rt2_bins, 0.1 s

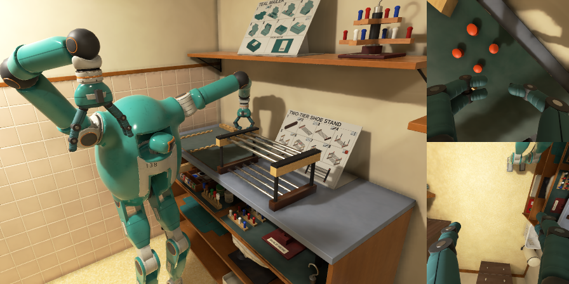R 400 -308 1252, 0 0 -100, -1 100 0, 126, tips 0 -75 146, 12 74 147, -12 74 147. L -20 741 919, 0 -2 -100, 89 45 -1, 31, tips 0 25 129, 12 -24 131, -12 -23 130. Base. Camera 1102 -540 1485, -70 62 -36, 68 73 -4

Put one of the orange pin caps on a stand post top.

0 128 128 128 128 128 128 0 128 128 128 128 128 128 128 128 128 121 137 122 130 128 135 191 128 128 128 128 128 128 128 128 128 128 128 128
